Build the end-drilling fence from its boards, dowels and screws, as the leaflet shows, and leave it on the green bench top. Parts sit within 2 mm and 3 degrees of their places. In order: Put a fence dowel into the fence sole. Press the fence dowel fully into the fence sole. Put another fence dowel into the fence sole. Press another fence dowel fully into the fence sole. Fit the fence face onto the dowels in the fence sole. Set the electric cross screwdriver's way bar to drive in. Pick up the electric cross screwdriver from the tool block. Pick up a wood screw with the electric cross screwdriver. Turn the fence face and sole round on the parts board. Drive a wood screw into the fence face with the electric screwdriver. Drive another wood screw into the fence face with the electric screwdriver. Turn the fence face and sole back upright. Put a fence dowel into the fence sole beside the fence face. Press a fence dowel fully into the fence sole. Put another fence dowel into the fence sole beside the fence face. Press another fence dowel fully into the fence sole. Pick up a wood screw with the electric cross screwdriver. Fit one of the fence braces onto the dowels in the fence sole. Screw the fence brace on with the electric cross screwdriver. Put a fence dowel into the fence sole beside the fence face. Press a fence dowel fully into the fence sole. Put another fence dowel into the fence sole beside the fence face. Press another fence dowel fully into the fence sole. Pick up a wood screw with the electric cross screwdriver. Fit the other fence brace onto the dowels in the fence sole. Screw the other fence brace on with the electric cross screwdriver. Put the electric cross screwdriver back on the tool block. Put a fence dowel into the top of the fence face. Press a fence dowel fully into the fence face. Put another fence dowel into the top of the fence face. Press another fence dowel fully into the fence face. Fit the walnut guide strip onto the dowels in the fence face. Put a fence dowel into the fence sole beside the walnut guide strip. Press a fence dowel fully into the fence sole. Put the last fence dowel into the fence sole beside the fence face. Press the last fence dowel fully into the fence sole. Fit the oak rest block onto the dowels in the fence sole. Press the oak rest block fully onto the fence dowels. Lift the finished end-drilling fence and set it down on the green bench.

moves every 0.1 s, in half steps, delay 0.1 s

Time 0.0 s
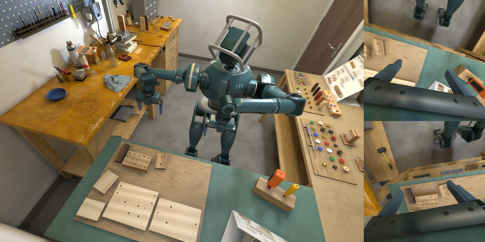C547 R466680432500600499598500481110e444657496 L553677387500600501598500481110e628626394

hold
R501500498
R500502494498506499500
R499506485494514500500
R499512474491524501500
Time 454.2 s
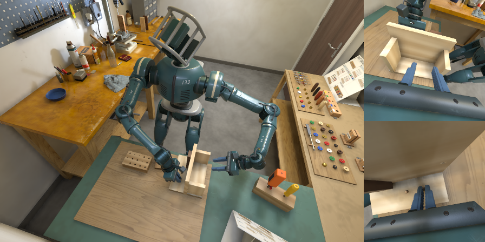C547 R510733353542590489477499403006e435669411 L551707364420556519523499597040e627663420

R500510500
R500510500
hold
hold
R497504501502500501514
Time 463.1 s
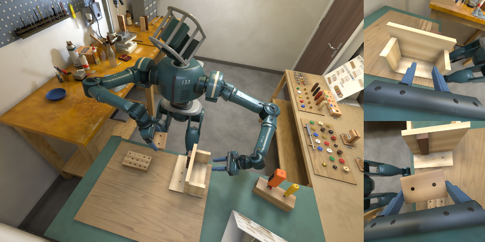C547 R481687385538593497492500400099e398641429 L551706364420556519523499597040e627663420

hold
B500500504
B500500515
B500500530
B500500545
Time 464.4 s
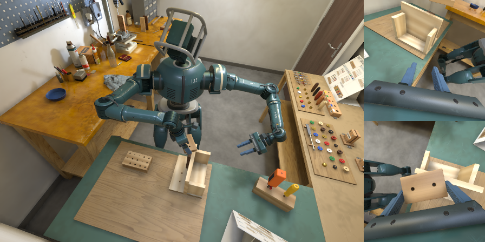C547 R519687382536593511530500404099e426641392 L592706388418556488485499599040e642663469

B500500515
hold
hold
hold
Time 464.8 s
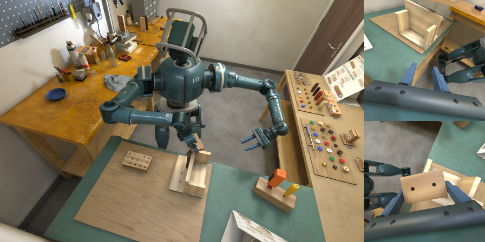C547 R525687383535593513535500406099e431641388 L598707393419556483479499598040e642663477

hold
R493502495506508500500
R485504490515518501500
R473508486525530501500
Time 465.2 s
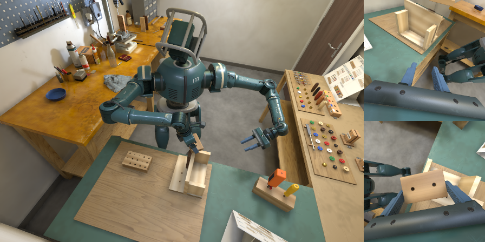C547 R524687382536592513533501406099e431641388 L597707393419556484480499598040e642663476

R467510481532540501500
R462512477536546501500
R460512476538546502500
R460512476537546503500
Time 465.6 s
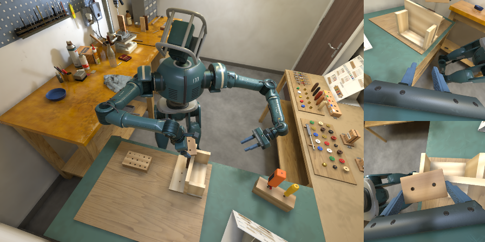C547 R518689379540588523506523403099e424645390 L597706393419556484480499598040e642663477

R461512474537546503500
R461512474539546504500
R458514475539544504500
R458514475539544504500
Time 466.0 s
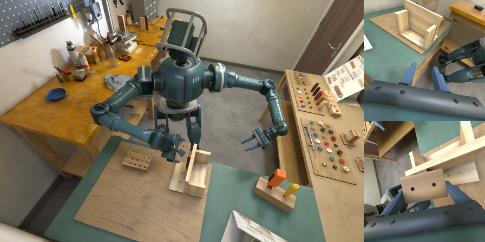C547 R509691373549581533474549417099e417650393 L597706393419556484480499598040e642663477

R459514474539544504500
R457516473539544504500e470510517
R454518474539544504500
R454520474539544504500
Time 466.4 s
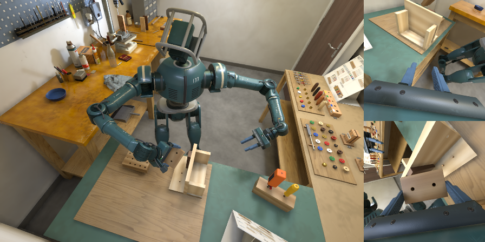C547 R500695368558572538449569448099e411653396 L597706393419556484480499598040e642663477

R452522473539544504500
R453520472539544504500
R450522473542544503500
R449524472542542503500
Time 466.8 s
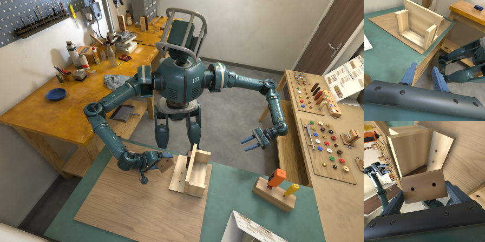C547 R490699362569562537437577490099e405657400 L597707393419556484480499598040e642663476

R447526471540544502500
R447526471540544502500
R444528472542542503500
R442530472542542503500
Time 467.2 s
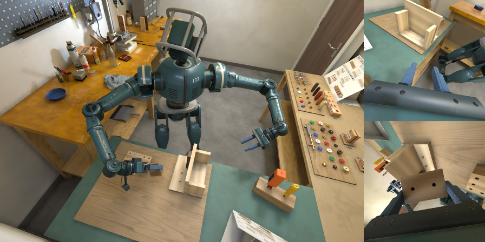C547 R478704355580552530440572534099e401660404 L597707393419556484480499598040e642663476

R440530471540542500500
R438530472540544500500
R435534473540544500500
R433536474539544498500
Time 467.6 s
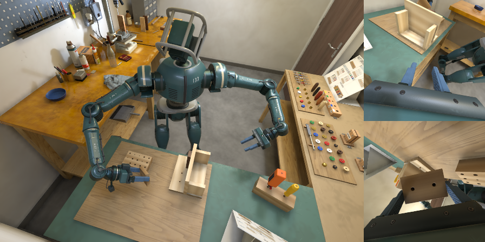C547 R465711349588545519457555571099e398663408 L597707393419556484480499598040e642663477

R431536474539544498500e490510509
R428536475539544498500
R426534474539544498500
R423536477538544495500
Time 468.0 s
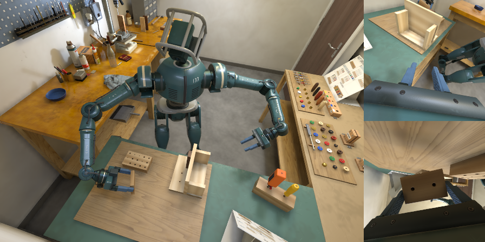C547 R450718343592539502485530594099e395666411 L597707393419556484480499598040e642663477

R427538479536540495500
R442540484527532495500
R463540490518522498500
R482534495509512499500
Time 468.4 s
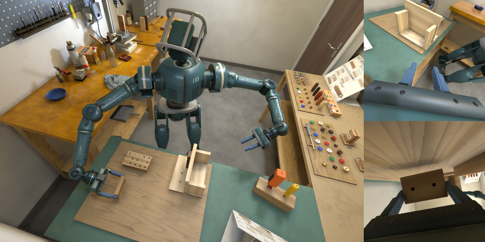C547 R435727339592537485514504599099e395670412 L597706393419556484480499598040e642663477

R494528498
R500522500
R500526500
hold
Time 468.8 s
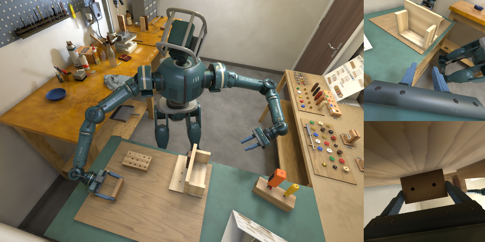C547 R433730338591536481520502598099e397674412 L598706394419556484480499598040e642663477

hold
hold
R500520500504500506511
R498514499
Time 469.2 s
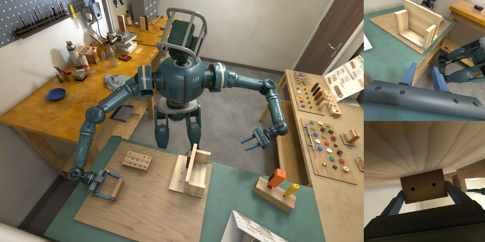C547 R433730338592535481520502598099e397674412 L598707394419556484480499598040e642663477

R498504499
R496486500
R481484506
R469482508
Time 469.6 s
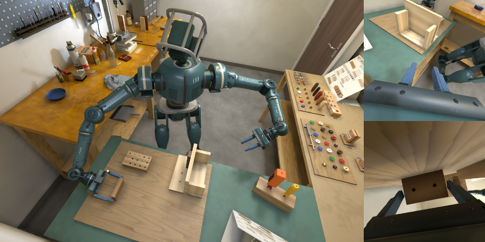C547 R431730338591538482520500598110e396673412 L598706393419556484480499598040e642663477

R466470504502500507500
R473456505504500517500
R491452501507498533500
R507454498508498546500
